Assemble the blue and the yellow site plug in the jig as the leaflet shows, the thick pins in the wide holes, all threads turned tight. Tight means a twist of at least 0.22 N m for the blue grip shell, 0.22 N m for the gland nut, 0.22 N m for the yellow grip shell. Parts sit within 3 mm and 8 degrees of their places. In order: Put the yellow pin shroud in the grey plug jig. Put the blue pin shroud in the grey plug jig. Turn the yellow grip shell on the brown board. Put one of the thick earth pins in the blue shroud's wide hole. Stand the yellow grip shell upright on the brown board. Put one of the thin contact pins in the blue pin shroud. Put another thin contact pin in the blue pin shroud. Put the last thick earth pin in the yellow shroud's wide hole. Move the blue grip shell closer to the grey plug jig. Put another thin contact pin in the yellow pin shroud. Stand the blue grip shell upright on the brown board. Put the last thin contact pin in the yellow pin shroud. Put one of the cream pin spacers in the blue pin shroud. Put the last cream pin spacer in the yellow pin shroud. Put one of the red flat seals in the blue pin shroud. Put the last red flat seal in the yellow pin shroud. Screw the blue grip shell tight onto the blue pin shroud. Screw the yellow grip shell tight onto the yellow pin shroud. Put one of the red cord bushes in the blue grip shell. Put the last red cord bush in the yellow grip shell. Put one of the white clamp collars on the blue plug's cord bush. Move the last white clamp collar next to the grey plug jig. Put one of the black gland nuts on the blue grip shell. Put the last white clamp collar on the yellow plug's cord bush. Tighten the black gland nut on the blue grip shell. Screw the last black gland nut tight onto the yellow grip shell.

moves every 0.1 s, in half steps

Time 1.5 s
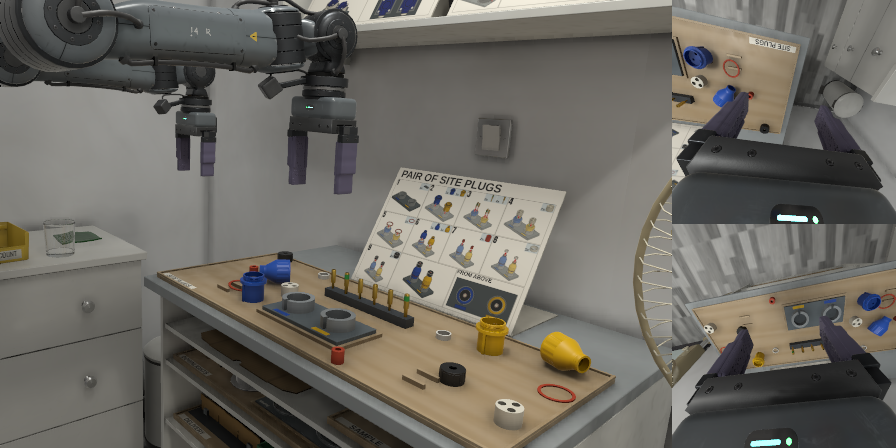C511 R496525462500600500432500573094e428477404 L424535564500600500432500573094e356481507

L501504393
L500504394
L501504395
L503504397
L501504415
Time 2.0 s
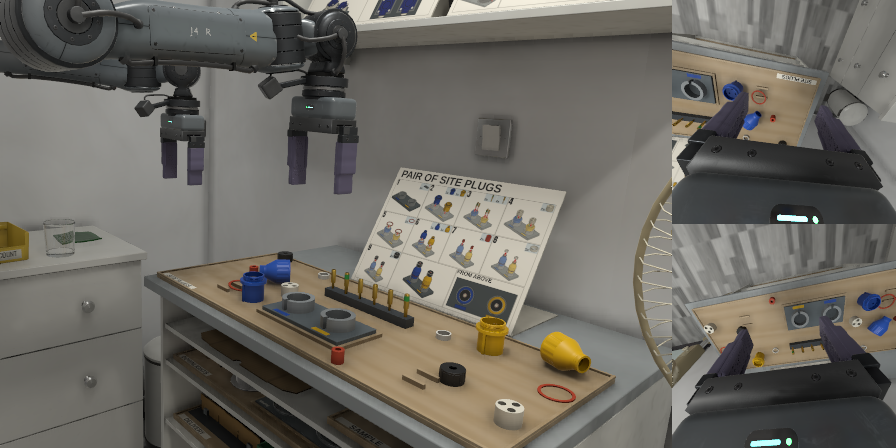C511 R496525462500600500432500573094e428477404 L424536535500600500432499573094e339478507

L501504441
L500502469
L502500490
L501500499
hold
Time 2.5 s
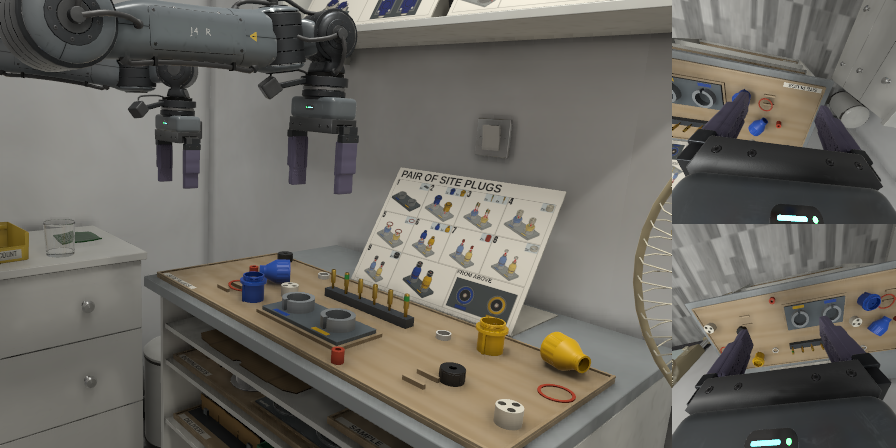C511 R496525462500600500432500573094e428477404 L424536529500600500432500573094e336477510

hold
B503497500
B511488500
B521476500
B530466500
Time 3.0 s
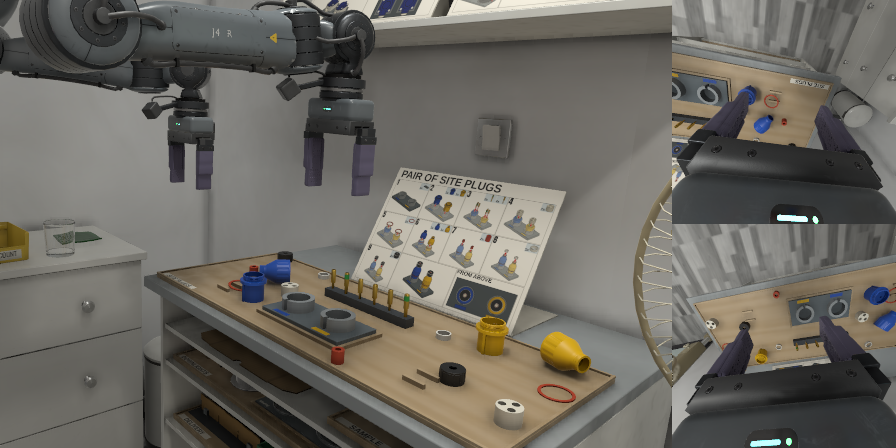C511 R505525461500600500432500573094e435477403 L434536528500600500432500573094e343477509

B535460500
B537458500
B536460500
B531466500
B523475500
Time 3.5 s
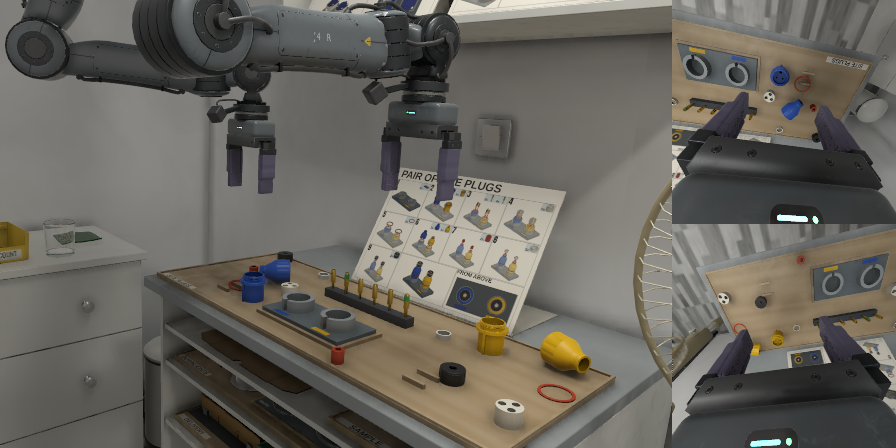C511 R534525459500600500432500573094e463477400 L462536525500600500432500573094e372477506

B512486500
hold
hold
hold
hold
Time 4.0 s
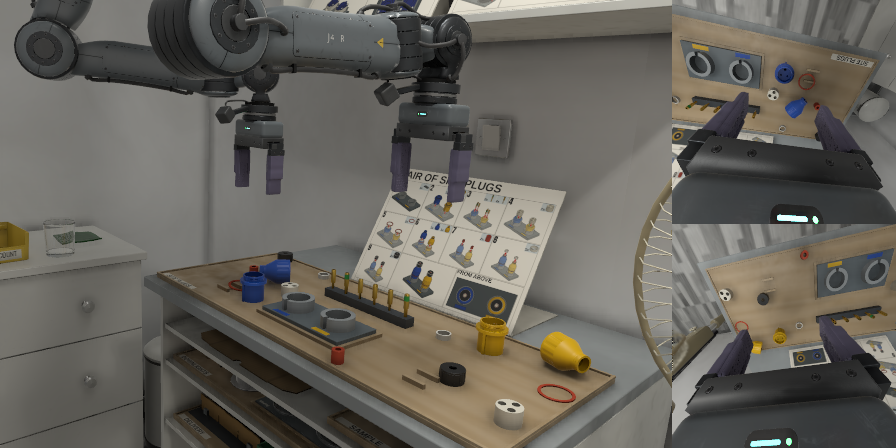C511 R536525458500600500432500573094e468477400 L464536525500600500432500573094e376477506

hold
hold
R500504500 L500504500
R500514500e500514500 L500514500e500514500
R500530500e500532500 L500530500e500532500
R500544500e500542500 L500544500e500542500
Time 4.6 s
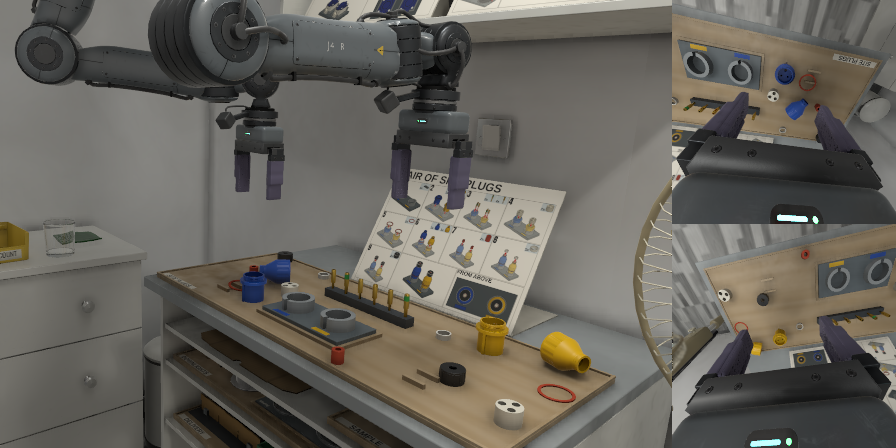C511 R536529458500600500432500573094e468480400 L465540525500600500432500573094e376481506

R500552500e497542503 L500552500e500542503
R500548500e497540503 L500548500e500542503
R500540500e500540500 L500542500e500540500
R500538500e501540499 L500538500e500540500
R500538500e501540499 L500536500e499540499
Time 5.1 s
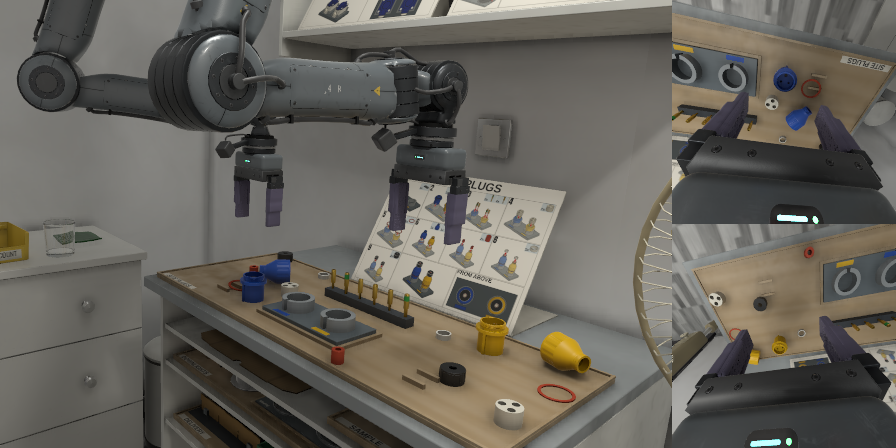C511 R536541458500600500432500573094e468492400 L465553525500600500432500573094e376492506

R500528500e503540497 L500528500e500540497
R500512500e503526497 L500514500e500526497
hold
hold
hold
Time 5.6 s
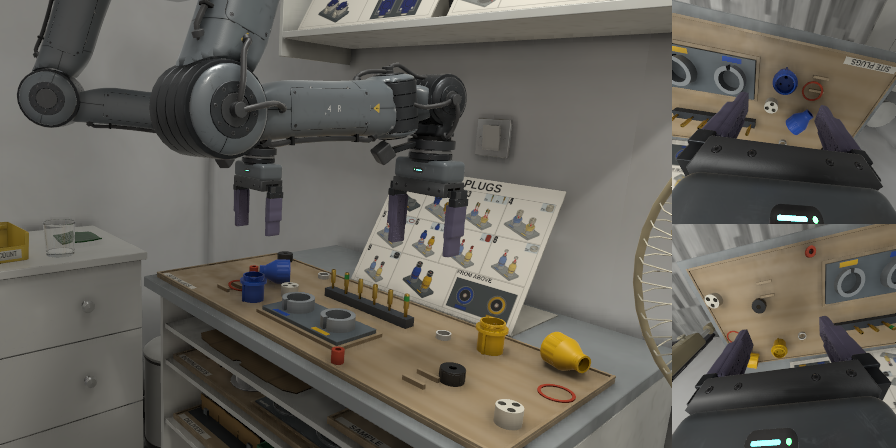C511 R536545458500600500432500573094e468497400 L464556525500600500432500573094e376498506

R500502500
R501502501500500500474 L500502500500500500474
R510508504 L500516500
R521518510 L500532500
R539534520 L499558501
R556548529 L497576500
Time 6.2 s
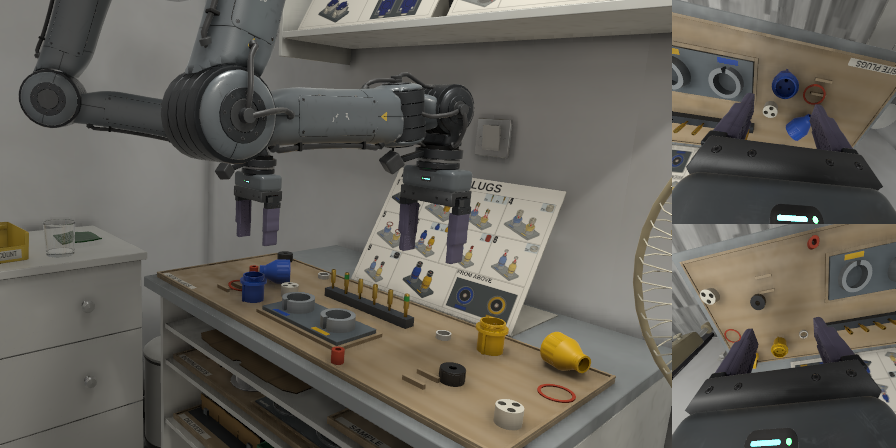C511 R541549461500600500432500573072e471499404 L464564525500600500432500573071e377498507

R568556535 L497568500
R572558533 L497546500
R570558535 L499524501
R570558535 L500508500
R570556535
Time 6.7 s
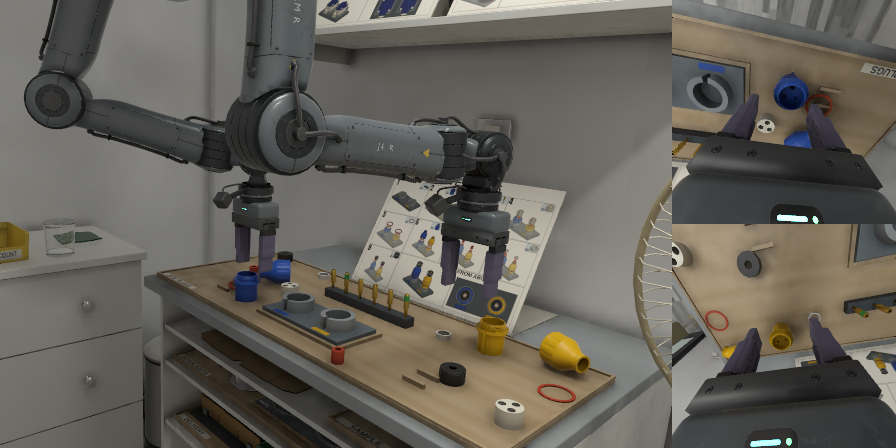C511 R560565470499600500432500573068e485502421 L464575525500600500432500573068e377498509

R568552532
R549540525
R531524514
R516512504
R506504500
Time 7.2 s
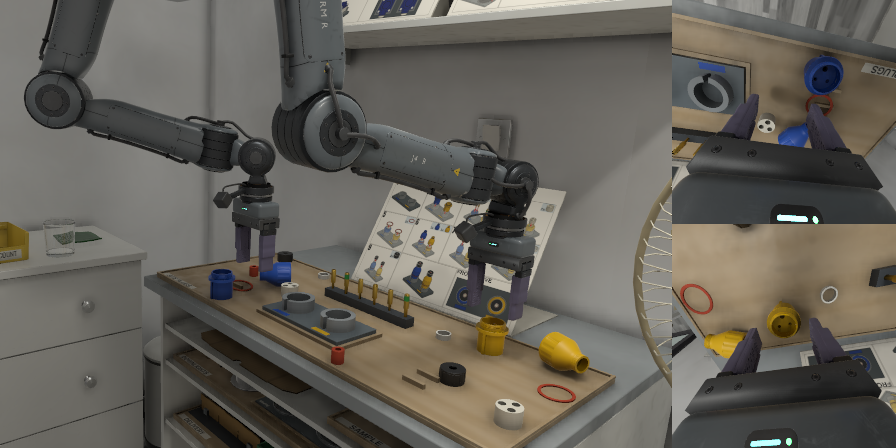C511 R572575476500600500432500573068e496502431 L464575525500600500432500573068e377498509

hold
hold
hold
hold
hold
